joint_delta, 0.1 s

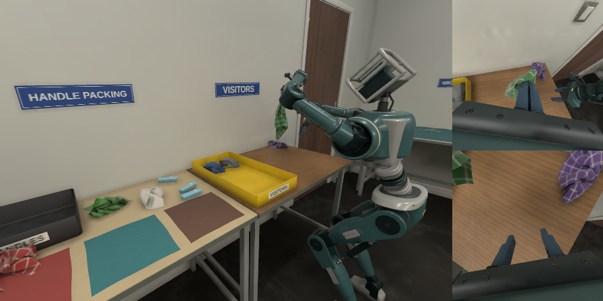R joints 90 47 -76 94 -87 81 10, 540 -178 944, 24 31 -92, 62 -78 -10, 53. L joints 127 28 -90 89 -89 68 42, 548 31 1195, 69 -34 -64, -44 -90 0, 2. Torso joints 287. Base. Camera -278 1157 1287, 75 -58 -30, -62 -79 -2

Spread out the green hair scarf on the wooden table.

R485512525507532477423500 L500510500515506508503503
